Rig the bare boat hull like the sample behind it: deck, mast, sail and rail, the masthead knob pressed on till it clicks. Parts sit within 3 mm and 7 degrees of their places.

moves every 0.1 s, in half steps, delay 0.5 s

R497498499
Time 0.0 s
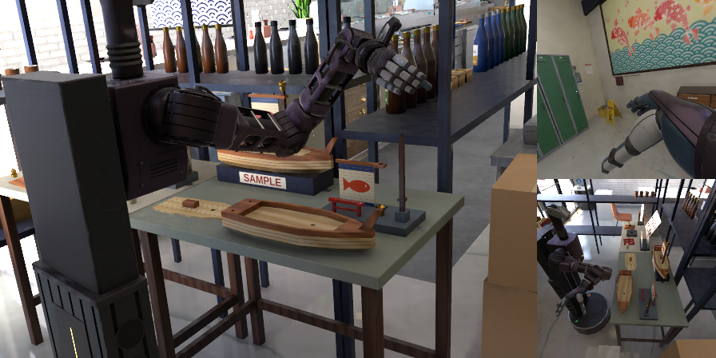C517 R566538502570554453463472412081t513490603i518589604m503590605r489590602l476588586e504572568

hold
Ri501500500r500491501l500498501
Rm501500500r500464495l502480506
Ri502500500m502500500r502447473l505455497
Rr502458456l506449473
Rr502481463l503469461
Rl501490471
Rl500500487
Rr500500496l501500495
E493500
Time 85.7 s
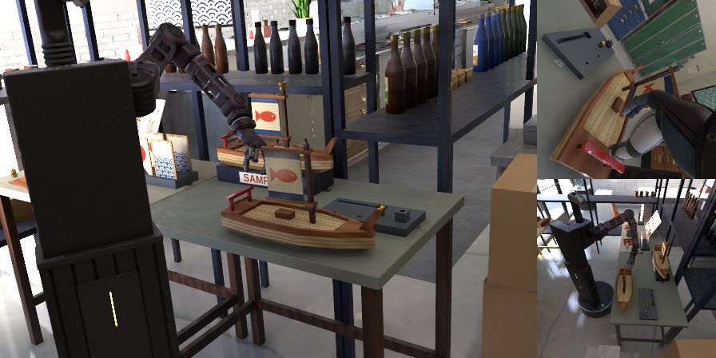C517 R483612637482596477574497433053t512506605i520572605m506572605r492534556l483533550e428521670

R593546442525504464500
R591546446525506464500
R589544452522508464500
R583538458521514466500
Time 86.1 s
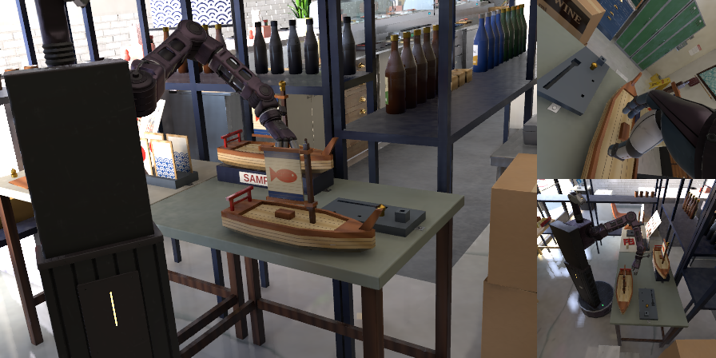C517 R505608638493599492564498423053t512506605i520572605m506572605r492534556l483533550e444521665

R578532466519518465500
R571526473518522467500
R567522480517526468500
R564518484516528470500
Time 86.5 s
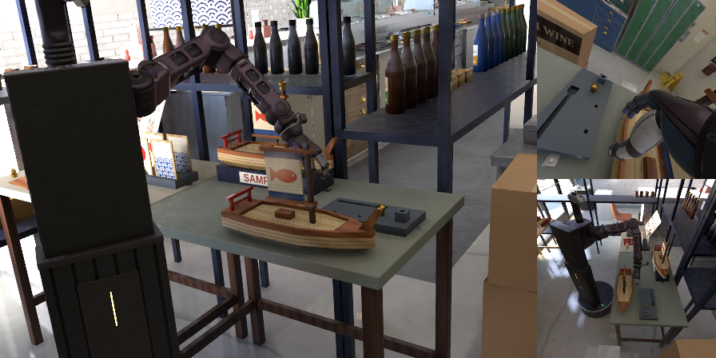C517 R528617628517598510560498420053t512506605i520572605m506572605r492534556l483533550e461528658

R561518486514528471500
R557520488511524474500
R547528492510518480500
R538532496507514485500e494598472
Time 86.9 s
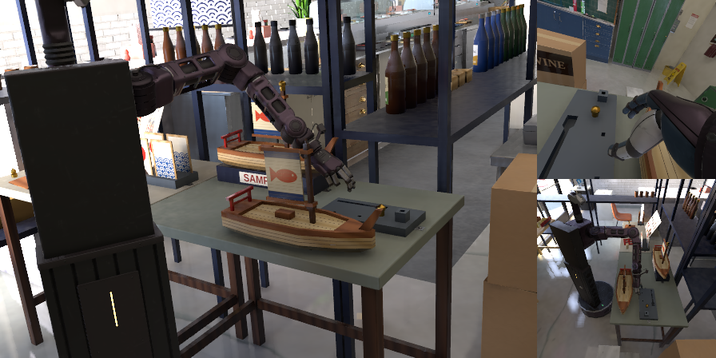C517 R543623622536591519552497414053t512506605i520572605m506572605r492534556l483533550e470540653

R525530497e488588474
R513526499e489570476
R501512498500500500500e494536487
R498502499
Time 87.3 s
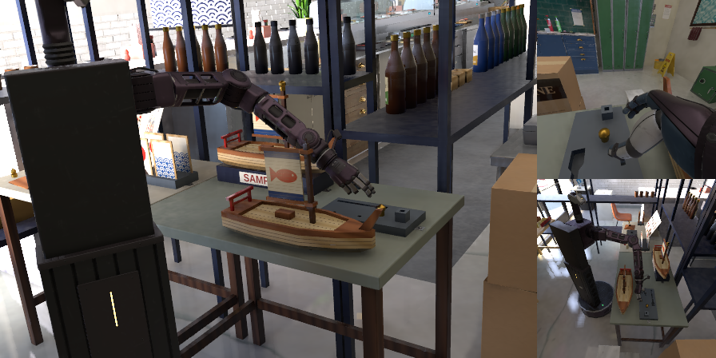C517 R556627619557580519534498406053t512506605i520572605m506572605r492534556l483533550e471558651

hold
hold
hold
hold
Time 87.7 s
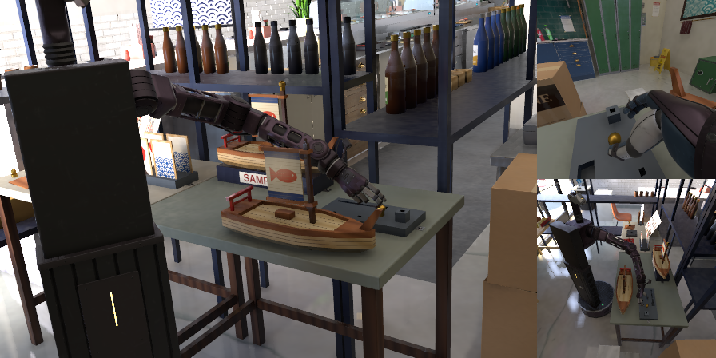C517 R564633618565574517527499404053t512506605i520572605m506572605r492534556l483533550e469574646

hold
R496496500
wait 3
R501506503t500504500i500495500m500495500
R506514506502500501500
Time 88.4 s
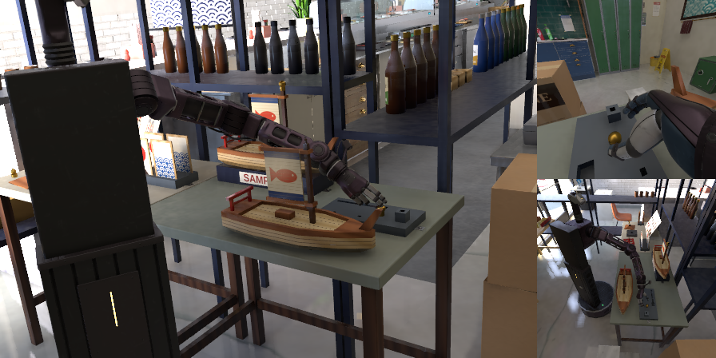C517 R565634618565574517527499404053t512506605i520572605m506572605r492534556l483533550e469575646

R509524508i500495500m500495500e501538472
R510528506t500504500i500497500m500496500e501544465
R507526504e501542465
R503518502t500501500
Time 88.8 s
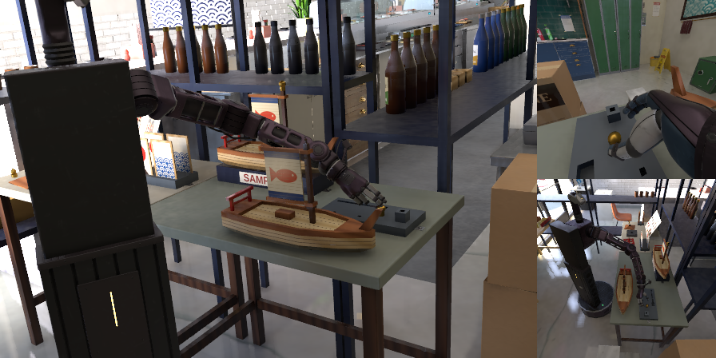C517 R564634618565574517527499404053t512506605i520572605m506572605r492534556l483533550e469575646

Rt500505499i500496499m500497499r500500499l500500499
R499502502t500502500i500499500m500499500r499500500l500499500
Rt500501500m500501500
Rt500499500l500500501
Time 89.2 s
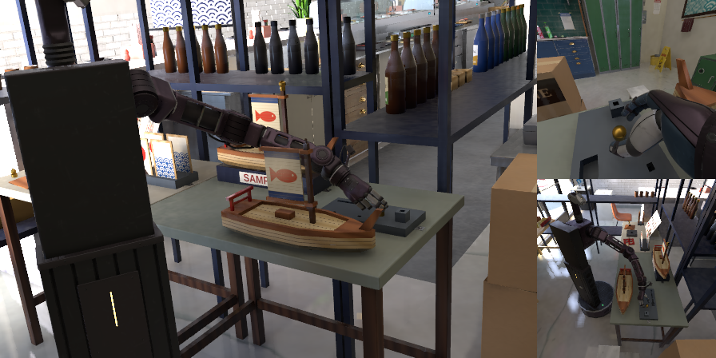C517 R567639619564574518527500404042t513511605i520566605m506566605r492534556l483533550e469581642

hold
Rt500505500i500495500m500495500
hold
Rt500505500i500495500m500495500
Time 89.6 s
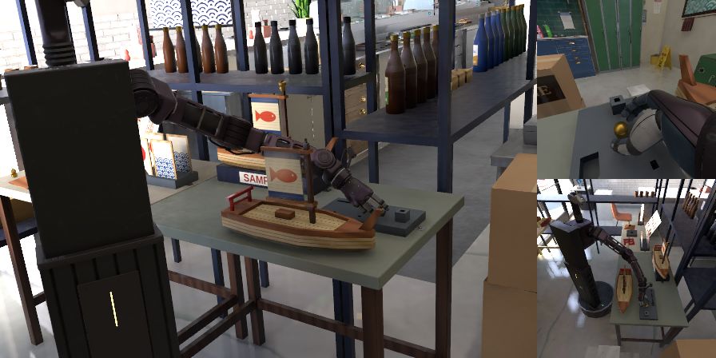C517 R567641620564575518527500404037t513514605i520564605m506564605r492534555l482533550e469585639

Rt500505500i500495500m500495500
Rt500504500i500495500m500495500
Rt500504500i500495500m500495500
Rt500505500i500495500m500495500
Rt500505500i500495500m500495500
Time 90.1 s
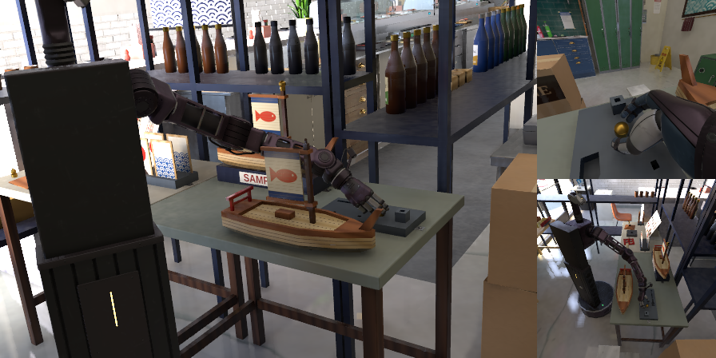C517 R567641620564574518527500404034t513516605i520562605m506562605r491534556l482533550e469585638

Rt500500499m499500500
Rt500508498i500497499m499496498r501500499l500500499
Rt501515496i499494498m499493497r501500497l500500498
Rt502518495i499493497m500492497l501500498
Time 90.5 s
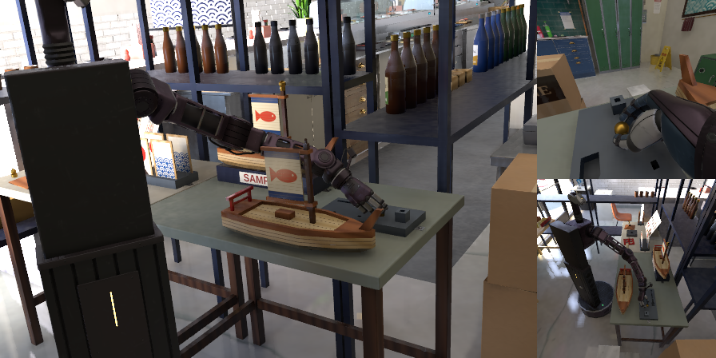C517 R567641620564574518527500404022t513521605i520556605m506556605r491534556l482533550e469585638

Rt501514496i499494498m500494498l501500498
R497498498t501513496r500500498l501500498
Rr500500498l500500498
Rr499500498l500500498
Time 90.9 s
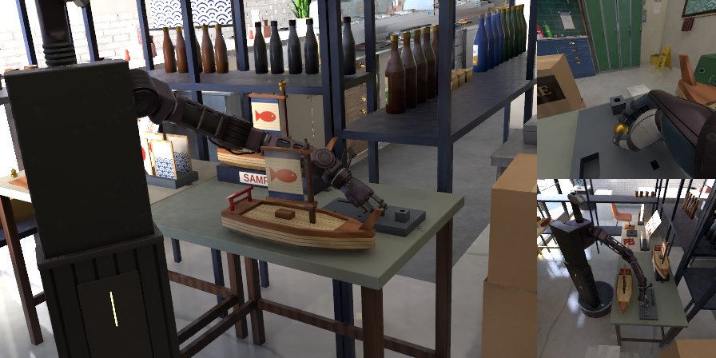C517 R567641620564574518527500404019t513522605i520552606m505554606r491534556l482533550e469585638

Rr499500498l500500498
R497496501
R497482501r500501498l500501498
R496466500e497486517
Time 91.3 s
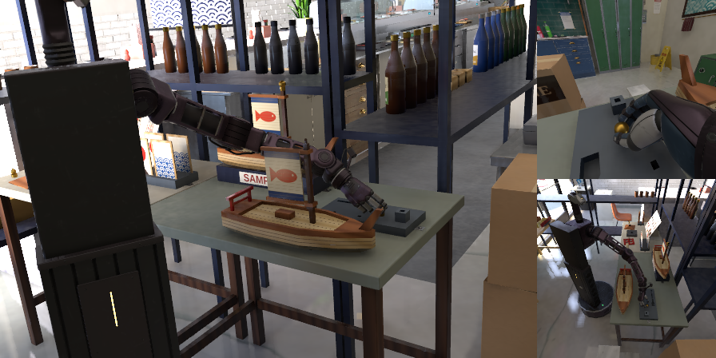C517 R567641620564574518527500404017t513524604i520552605m505554605r492534552l483533548e469585638

R494450499e493480526
R491442499500502500500t500509498i499496499m500494498r500501498l500501499e491476530
R486428496500508500500t500505499i499497499m500496499e488466538
R480422494501514498500t499494504i501500502m500499502r500499507l500499506e486460541
R482442496t499495503m500499502
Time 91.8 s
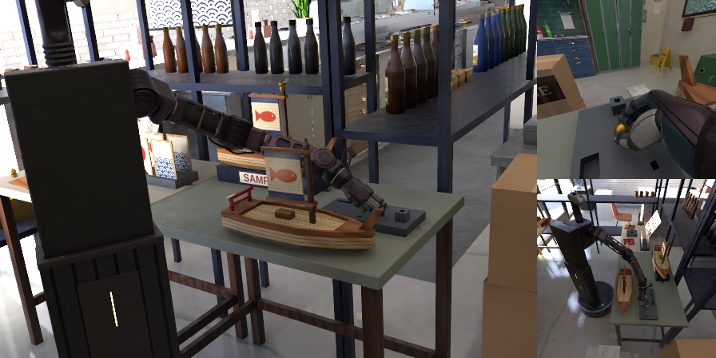C517 R567641620564575518527500404016t513524604i520552605m505554606r491534550l482533545e469584639

R489472498500506500500t499498502i501498501m500498501
Rt500503501i500495500m500496501
Rt500504500m500496500r500500501
Rt500502499i499498499m500499499
